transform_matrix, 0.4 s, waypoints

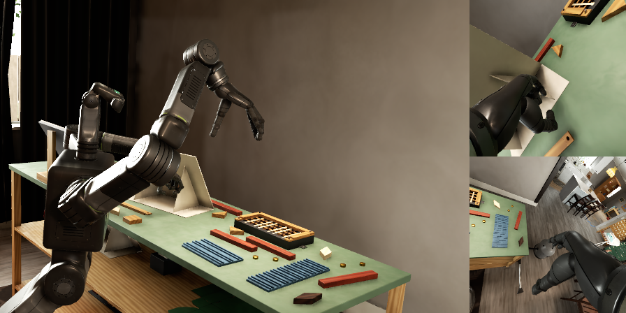R 420 -272 1362, 0 0 -100, 100 0 0, 96, tips 15 -12 123, 21 106 124, 4 106 125, -13 107 122, -28 104 102. L 299 571 956, -12 13 -99, -91 -40 6, 21, tips 17 -21 106, 17 -72 107, 7 -44 74, -10 -40 66, -22 -39 59. Base. Camera 181 -1644 1572, 17 97 -19, 98 -16 7
right matrix: 0.000 1.000 -0.002 0.420 1.000 0.000 0.000 -0.272 0.000 -0.002 -1.000 1.362; gripper: 0.096; thumb: 0.015 -0.012 0.123; index: 0.021 0.106 0.124; middle: 0.004 0.106 0.125; ring: -0.013 0.107 0.122; little: -0.028 0.104 0.102
left matrix: 0.389 -0.914 -0.115 0.299 -0.907 -0.402 0.126 0.571 -0.161 0.055 -0.985 0.956; gripper: 0.021; thumb: 0.017 -0.021 0.106; index: 0.017 -0.072 0.107; middle: 0.007 -0.044 0.074; ring: -0.010 -0.040 0.066; little: -0.022 -0.039 0.059
base: 0.000 0.000 0.000

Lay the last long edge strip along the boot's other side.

right matrix: 0.000 1.000 -0.002 0.422 1.000 0.000 0.000 -0.273 0.000 -0.002 -1.000 1.362
left matrix: 0.389 -0.914 -0.115 0.300 -0.907 -0.402 0.126 0.571 -0.162 0.056 -0.985 0.957; middle: 0.007 -0.043 0.074; little: -0.021 -0.039 0.059
base: 0.017 -0.019 0.195
